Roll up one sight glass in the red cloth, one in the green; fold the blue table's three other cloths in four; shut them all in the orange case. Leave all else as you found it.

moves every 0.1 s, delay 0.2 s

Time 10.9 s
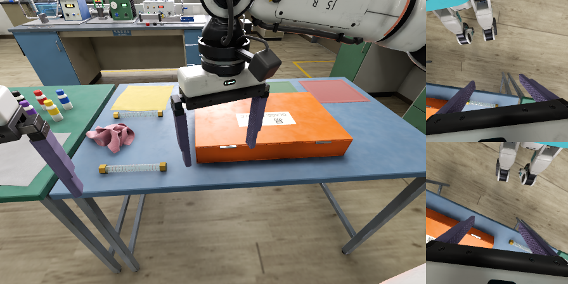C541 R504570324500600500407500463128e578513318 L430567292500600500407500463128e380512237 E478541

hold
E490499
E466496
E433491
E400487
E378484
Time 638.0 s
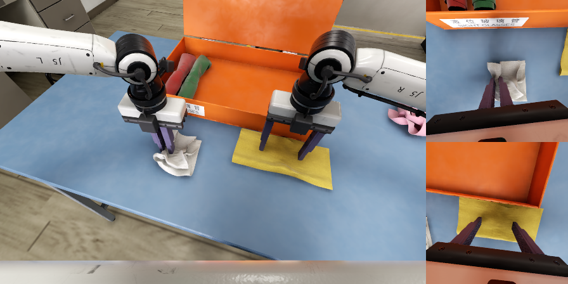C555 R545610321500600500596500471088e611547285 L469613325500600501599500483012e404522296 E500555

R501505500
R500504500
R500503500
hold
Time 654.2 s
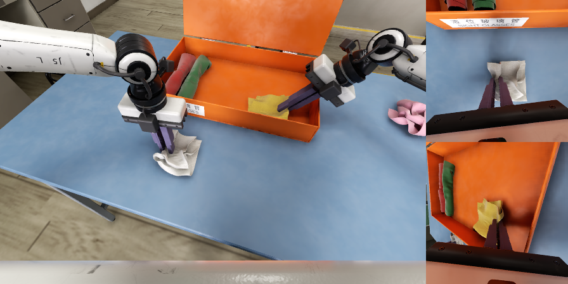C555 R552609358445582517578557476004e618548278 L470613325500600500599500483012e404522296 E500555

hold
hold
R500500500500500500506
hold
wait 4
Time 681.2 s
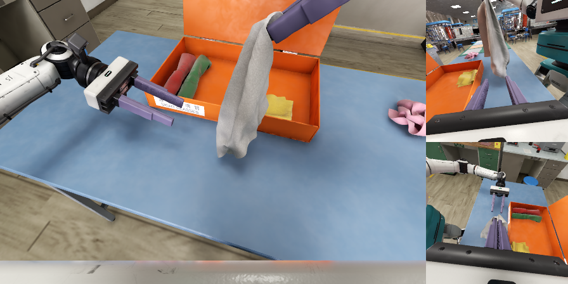C555 R520531318432570520529500596002e622495256 L480582330591531472471500404049e388558280 E500555

hold
hold
hold
hold
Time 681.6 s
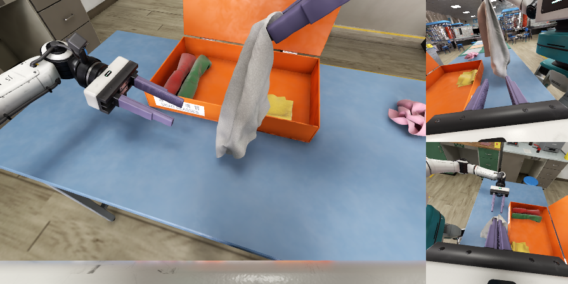C555 R520531318432570520529500596002e622495256 L480582330591531472471500404049e388558280 E500555

hold
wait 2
R500500500500499498500
R500500500500499496500
R499500499499499493500
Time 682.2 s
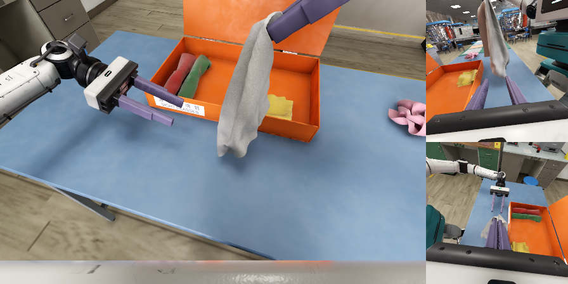C555 R520531318432570520529500596002e622495256 L480582330591531472471500404049e388558280 E500555

R499500499499498489500
R499500499499497486500
R499501500498496485500
R499501500498496484500
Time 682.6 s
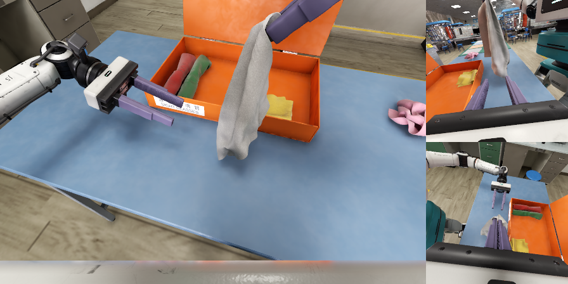C555 R520531318441579517526498597002e615487260 L480582330591531472471500404049e388558280 E500555

R499500499498496484500
R500499499498497484500
R500500500498497484500
R500500500498496483500e465481508
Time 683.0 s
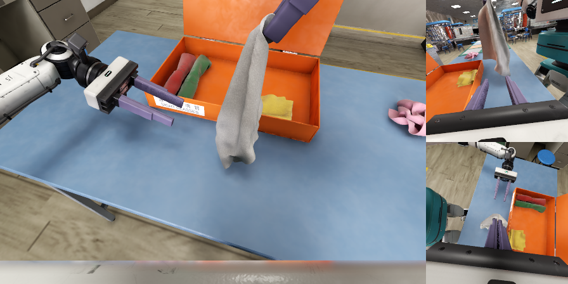C555 R519532318458590512520496598002e606480263 L480582330591531472471500404049e389558280 E500555

R500499499498496483500
R500498499498497484500
R500499500498496484500
R500499501498496484500
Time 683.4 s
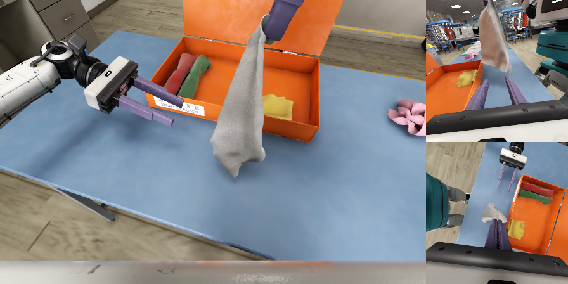C555 R519531317485599507513495599002e588471268 L480582330591531472471500404049e389558280 E500555

R500498500498497484500
R501498500498497484500
R501498500498496484500
R500497500498496484500e463498503
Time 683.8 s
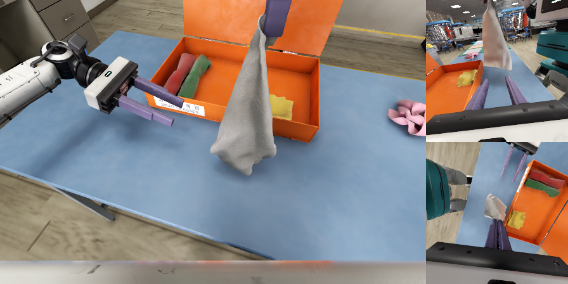C555 R519531317506600504508496600002e576469271 L480582330591531472471500404049e389558280 E500555

R500496500498496484500
R500497500498497485500
R500498501499497488500 L500500500
R500498501499498492500
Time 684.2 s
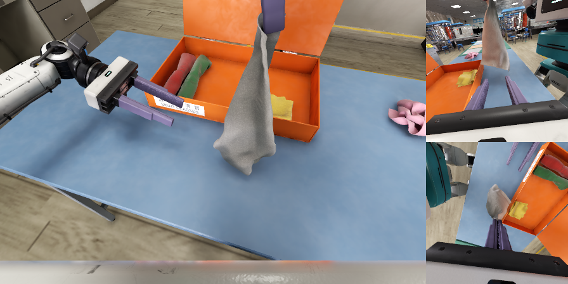C555 R520529317529596502501498600002e561468273 L480582330591531472471500404049e389558280 E500555

R501499500500499495500
R501500500
R500500500
hold
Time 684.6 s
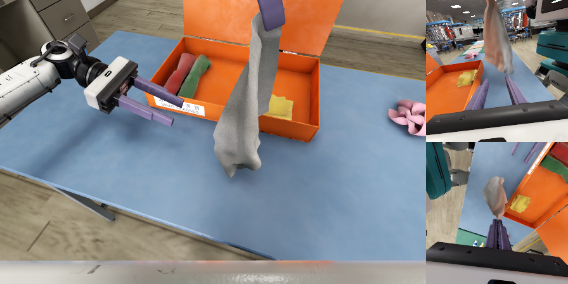C555 R520528318542591501499499600002e553470274 L480582330591531472471500404049e389558280 E500555

R499500500499500500500
hold
R500500500
hold
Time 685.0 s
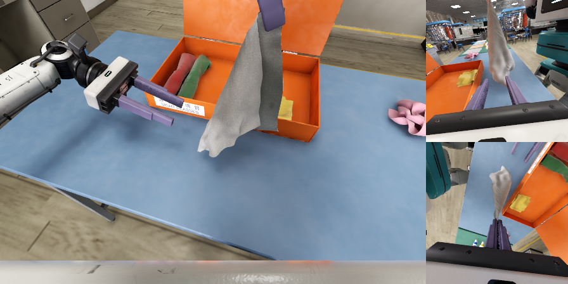C555 R519528318542591501498500600002e552470274 L480582330591531472471500404049e388558280 E500555

hold
hold
hold
hold
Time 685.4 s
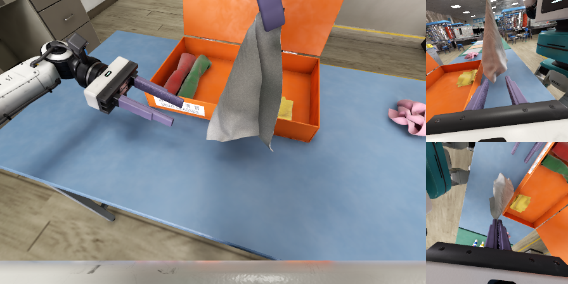C555 R520528318543591501499500600002e552470274 L480582330591531472471500404049e388558280 E500555

hold
hold
hold
hold
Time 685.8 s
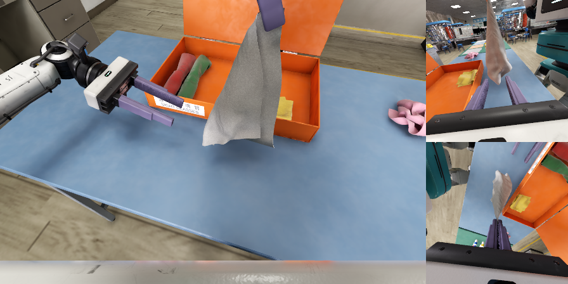C555 R520528318543591501499500600002e552470274 L480582330591531472471500404049e388558280 E500555

hold
hold
hold
hold
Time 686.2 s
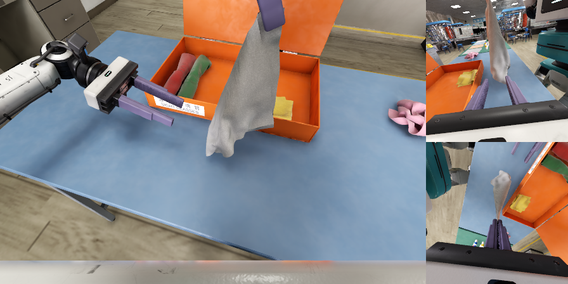C555 R520528318542591501499500600002e552470274 L480582330591531472471500404049e388558280 E500555

hold
hold
hold
hold
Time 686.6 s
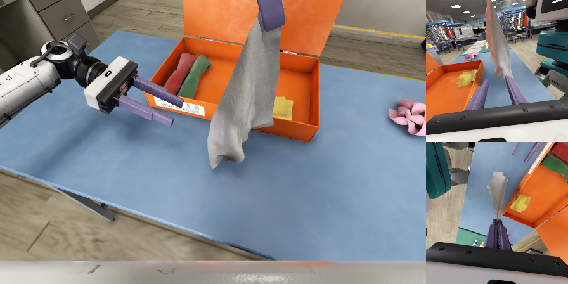C555 R520528318542591501499500600002e552470274 L480582330591531472471500404049e388558280 E500555

hold
hold
hold
hold
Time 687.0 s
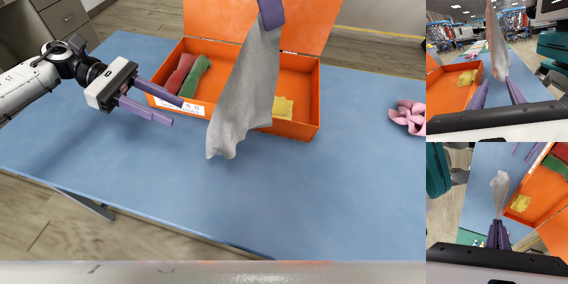C555 R520528318542591501499500600002e552470274 L480582330591531472471500404049e388558280 E500555

hold
hold
hold
hold
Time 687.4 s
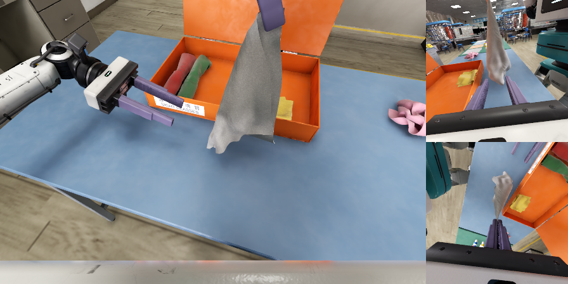C555 R520528318542591501499500600002e552470274 L480582330591531472471500404049e388558280 E500555

hold
hold
hold
hold
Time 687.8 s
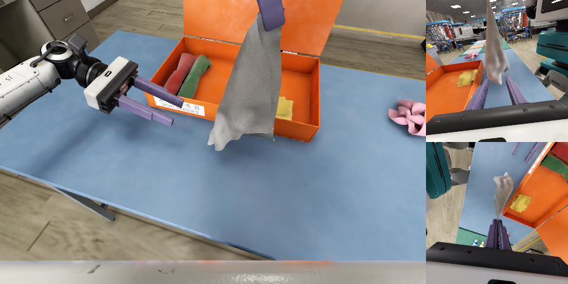C555 R520528318542591501499500600002e552470274 L480582330591531472471500404049e388558280 E500555

hold
hold
hold
hold
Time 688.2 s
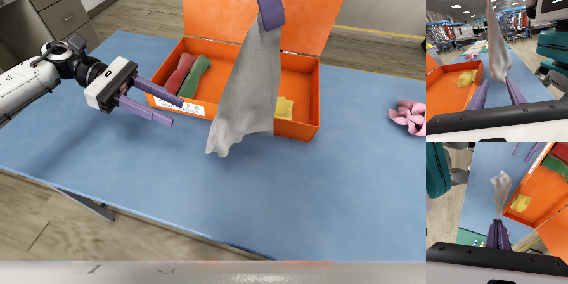C555 R520528318542591501499500600002e552470274 L480582330591531472471500404049e388558280 E500555

hold
hold
hold
hold
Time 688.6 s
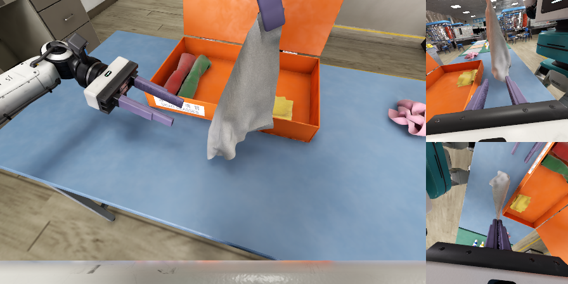C555 R520528318542591501499500600002e552470274 L480582330591531472471500404049e388558280 E500555

R500500500500501500500
R500500500500504500500
R501500500500509500500
R501500500501512501500
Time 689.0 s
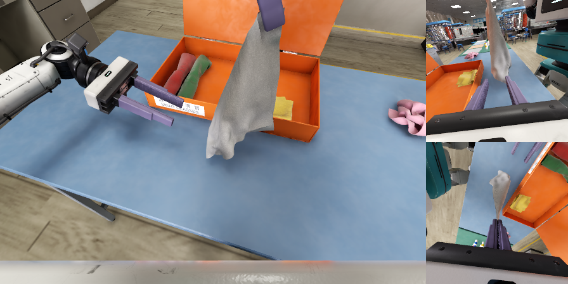C555 R520528318542591500500500600002e552470274 L480582330591531472471500404049e388558280 E500555

R500500499501515501500
R500500499500518501500e495502502
R501500500500519501500
R501500500501519501500
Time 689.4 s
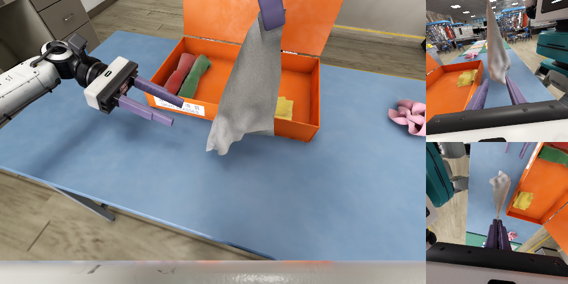C555 R520528317541591494517499599002e551471275 L480582330591531472471500404049e388558280 E500555

R500500499501519501500
R500500499500519501500
R500500500500519501500
R500500500501519501500
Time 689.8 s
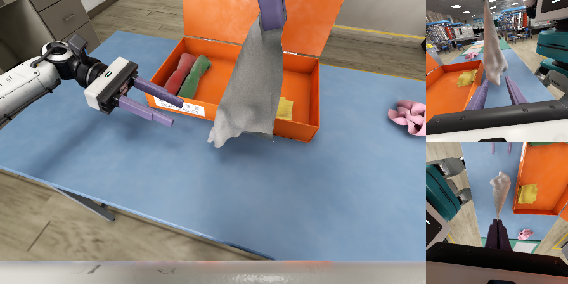C555 R520528317535592482547499588002e550473278 L480582330591531472471500404049e388558280 E500555

R500500500501519501500
R500500500500519501500
R499500500500518501500e501502501
R499500500500518500500
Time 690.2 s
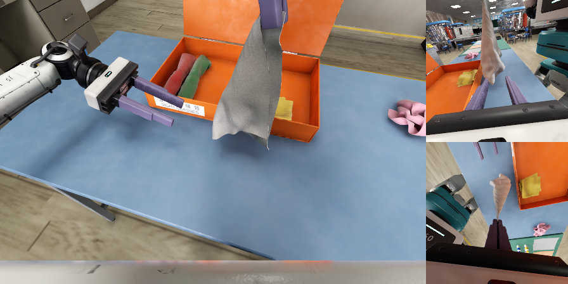C555 R520529317529592475568499573002e551474279 L480582330591531472471500404049e389558280 E500555

R499500499500519500500
R500500499499519500500
R501500499499519500500
R500500499499519500500e512502504
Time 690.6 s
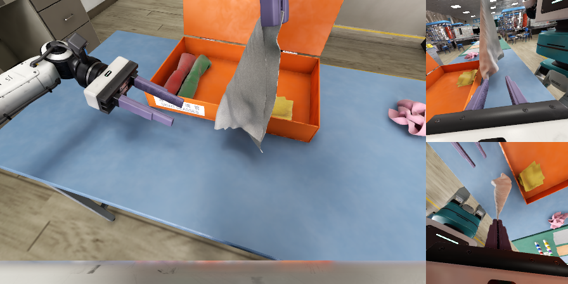C555 R520528317520593467586500551002e552475280 L480582330591531472471500404049e389558280 E500555

R500500499499519500500e516504506
R500500499499519500500
R500500500499519500500e517504505
R500500500499518500500
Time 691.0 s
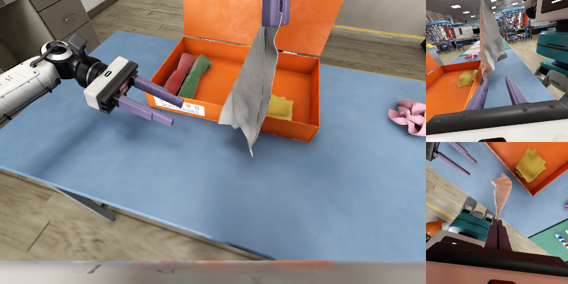C555 R520528316509592462597500525002e557476282 L480582330591531472471500404049e388558280 E500555

R500500500498518500500
R499500499498519500500e516501500
R499499500499519500500e520503500
R500500500499519500500
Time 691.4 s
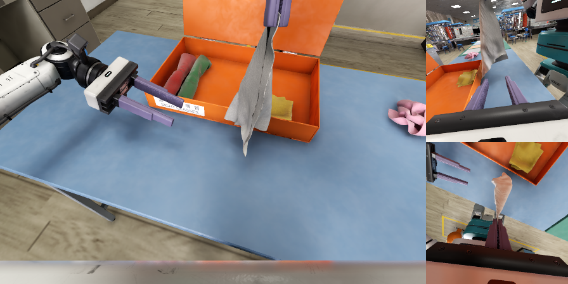C555 R520529316498591459600501497002e563477283 L480582330591531472471500404049e388558280 E500555

R500500500498519500500
R500500500498519501500e519501497
R500500500499519501500
R500500500499519502500
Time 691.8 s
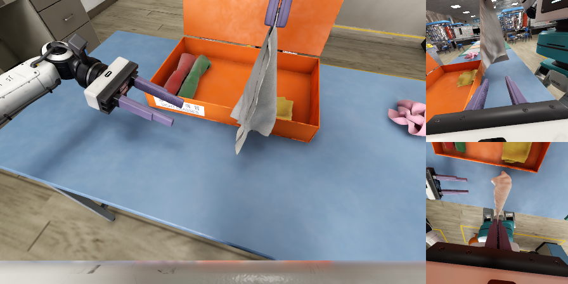C555 R519528316486590459595500469002e570477282 L480582330591531472471500404049e389558280 E500555

R499499499498518502500e524502495
R499500499498518503500
R499500500498519503500
R499500499498519503500e524503490
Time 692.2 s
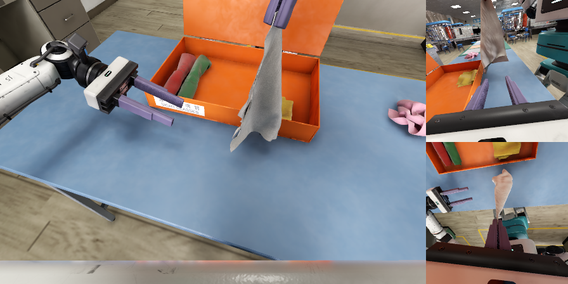C555 R519529316471588463580502440002e583478279 L480582330591531472471500404049e389558280 E500555

R499499499498518503500e526507491
R500500500498518504500
R500500500498518504500e525506489
R500500499498519503500
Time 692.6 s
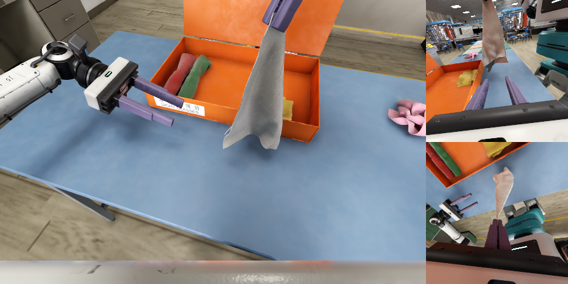C555 R519528316459586470563503422002e590478276 L480582330591531472471500404049e389558280 E500555

R500500500498519503500
R500499500498518503500e521506487
R501499500498518503500
R501500501498518503500e519507487
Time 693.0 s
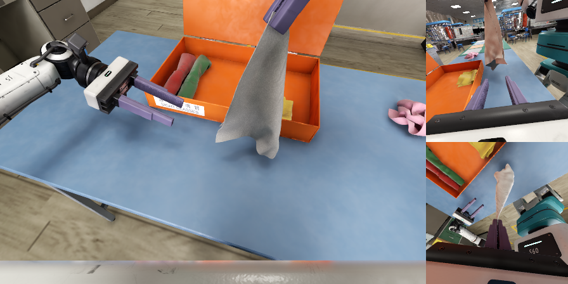C555 R519528316447583482535503407002e603481268 L480582330591531472471500404049e389558280 E500555

R501500500498516503500
R501500500498514503500e515508491
R500500500499510502500
R500500501499506501500
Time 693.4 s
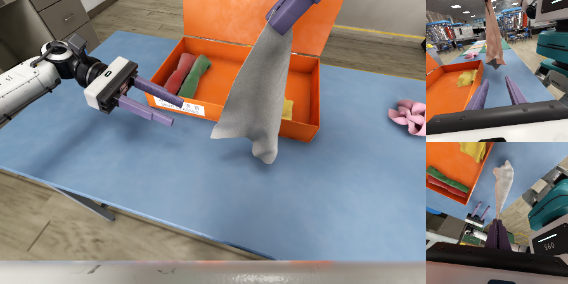C555 R519528316440580493513501401002e608483264 L480582330591531472471500404049e388558280 E500555

R500500500499503500500
hold
hold
hold
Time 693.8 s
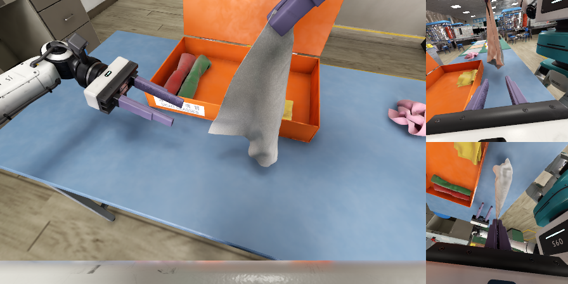C555 R519528316438579498502500400002e611484262 L480582330591531472471500404049e389558280 E500555

hold
L502499498500499500497
L504498496501498500500
L507496493501496500500
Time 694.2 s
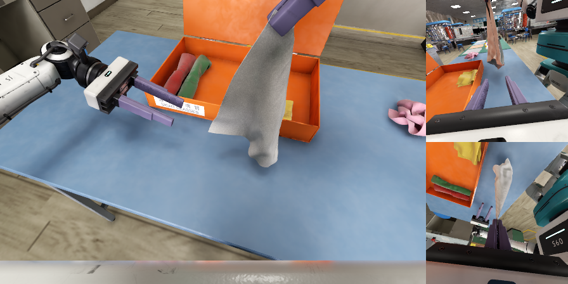C555 R519528316438579498502500400002e611484262 L480582330591531472471500404049e388558280 E500555

L510493490502494499500
L512492487503492499490
L513491486503491500500
L514491487503492500500
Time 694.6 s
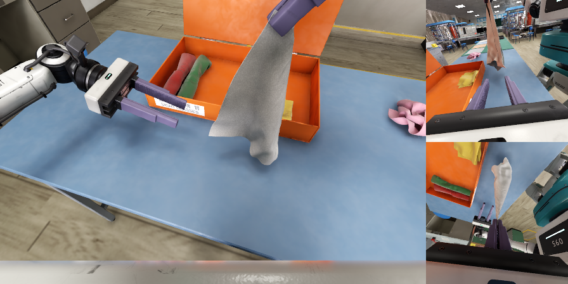C555 R519528316438579498503500400002e611484262 L483580327592531478476502403046e385558276 E500555

L515493488502493499500
L515496490502495499500
L515499493501497500500
L515502496500498500500
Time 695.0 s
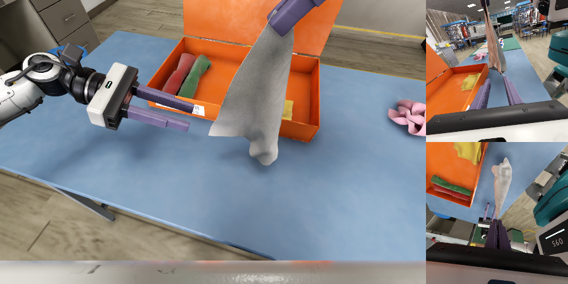C555 R519528316438579498503500400002e611484262 L490577321595532492490506401038e378556268 E500555

L515504499
L515506499
L515506499
L513504499
